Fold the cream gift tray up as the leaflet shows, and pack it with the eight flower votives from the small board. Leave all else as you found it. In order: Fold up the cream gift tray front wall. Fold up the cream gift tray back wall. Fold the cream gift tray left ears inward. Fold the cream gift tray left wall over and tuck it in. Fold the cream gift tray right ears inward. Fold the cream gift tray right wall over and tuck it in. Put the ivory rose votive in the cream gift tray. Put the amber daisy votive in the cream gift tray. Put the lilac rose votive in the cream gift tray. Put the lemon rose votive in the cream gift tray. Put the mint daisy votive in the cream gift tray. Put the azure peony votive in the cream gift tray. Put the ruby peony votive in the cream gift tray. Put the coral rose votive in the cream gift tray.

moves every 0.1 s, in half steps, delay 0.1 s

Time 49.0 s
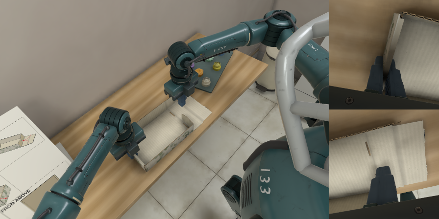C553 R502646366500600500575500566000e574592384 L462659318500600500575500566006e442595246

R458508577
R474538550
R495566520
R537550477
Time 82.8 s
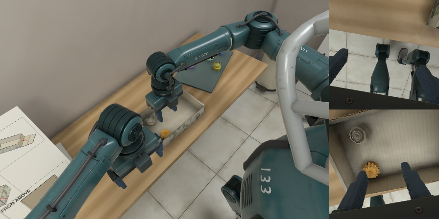C553 R494643354500600500575500566053e567587381 L476627295500600500575500566110e441582230

R545494634
R544498624
R541500615
R538502613
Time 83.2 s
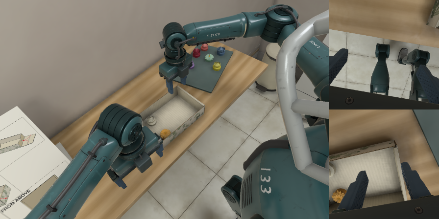C553 R504642382500600500575500566053e580588386 L476627295500600500575500566110e441582230

R537504611
R538506610
R539508611
R538512613
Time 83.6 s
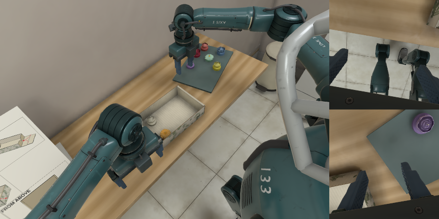C553 R512642407501600500576500566053e584589387 L476627295500600500575500566110e441582230

R534514603
R521508562
R506502520
hold
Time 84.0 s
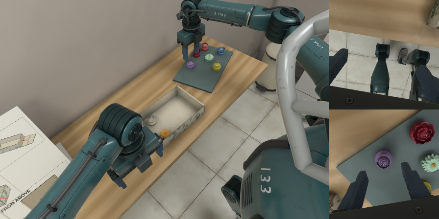C553 R518645425501600500576500566053e582590386 L476627295500600499575500566110e441582230

hold
hold
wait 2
R499498499
hold
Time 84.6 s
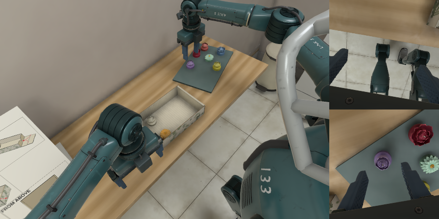C553 R518645425501600500575499566053e582590386 L476627295500600499575500566110e441582230

hold
hold
R500520500
R499542499
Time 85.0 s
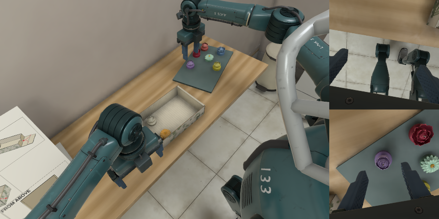C553 R517646424501600500575499566053e582591386 L476627295500600500575500566110e441582230

R500564500
R499570501500500500496
R501552501
R500522500500500500496
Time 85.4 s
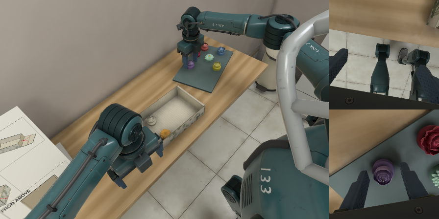C553 R517659424501600500575500566049e582597386 L476627295500600499575500566110e441582230

R500504500
R500500500500500500496
hold
R500500500500500500496
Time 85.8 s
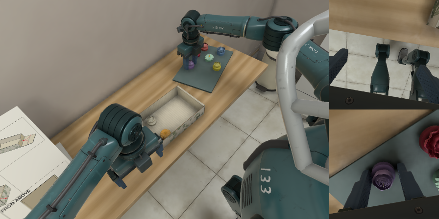C553 R517659425501600500575500566042e582597386 L476627295500600500575500566110e441582230

hold
R500486500500500500496
R500462500
R499444496500500500496
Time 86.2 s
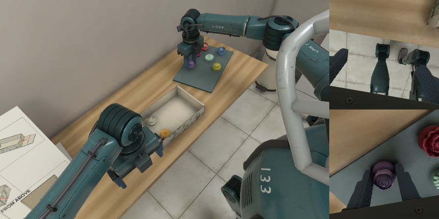C553 R517656425501600500575500566035e582596386 L476627295500600499575500566110e441582230

R496438490
R491448477e507468499
R483462458
R472474431500500500500
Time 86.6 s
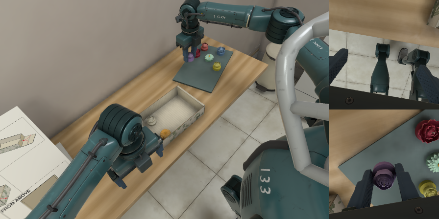C553 R515645419501600500575499566035e583590386 L476628295500600499575500566110e441583230

R461480406
R455488392
R453492387
R456496393
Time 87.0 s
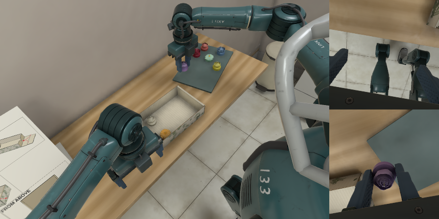C553 R506642397501600501575499566035e581588386 L476627295500600499575500566110e441583230

R459500399
R461502403
R461504406
R461506406
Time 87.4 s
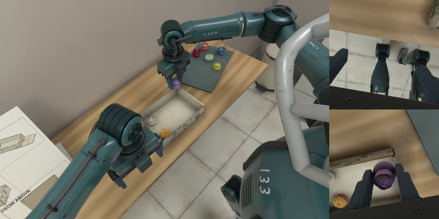C553 R498642375501600501575499566035e572587383 L476627295500600499575500566110e441583230

R461508406
R461512406
R461514406e446498472
R471512427
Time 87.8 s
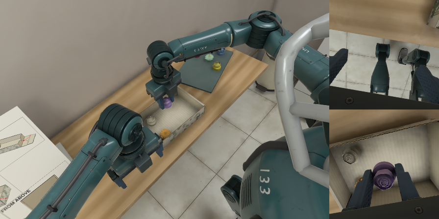C553 R489644354501600501576499566035e561588378 L476627295500600499575500566110e441583230

R488506466
R499502493
R500500503
hold
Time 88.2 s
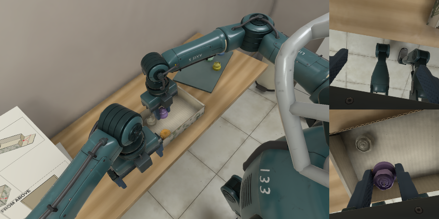C553 R488645349500600500575499566035e558588376 L476627295500600499575500566110e441583230

R500516503
R500548503
R500564503
R500560500
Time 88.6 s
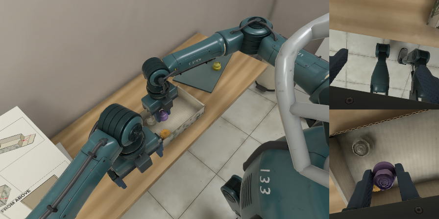C553 R488654350501600500575499566035e558592377 L476627295500600499575500566110e441583230

R500546500
R500534500
R500522500500500500510
R500508500500500500509
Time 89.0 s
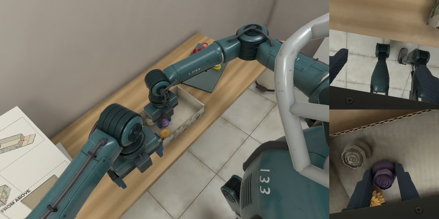C553 R488662350501600500575499566040e557596376 L476627295500600499575500566110e441583230

hold
hold
R500500500
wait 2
R500466500
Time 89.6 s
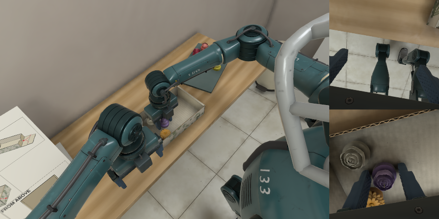C553 R488662350500600500575499566044e557596376 L476627295500600500575500566110e441583230

R500432500
R501424501
R507438507500500500509
R523456525
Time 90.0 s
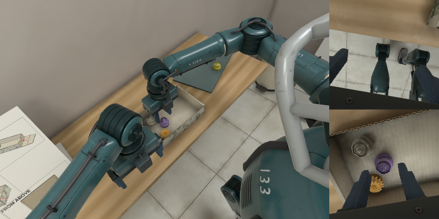C553 R488647351500600501575500566050e559589377 L476627295500600500575500566110e441583230

R543472548
R565480577
R582486597
R590490605e604494531
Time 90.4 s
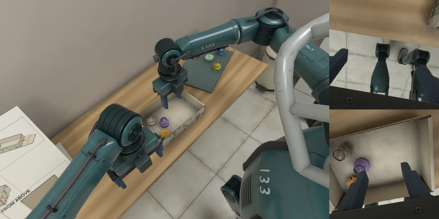C553 R502642366500600500575500566053e575587384 L476627295500600500575500566110e441583230

R590494605
R586496598
R579500591
R576502588
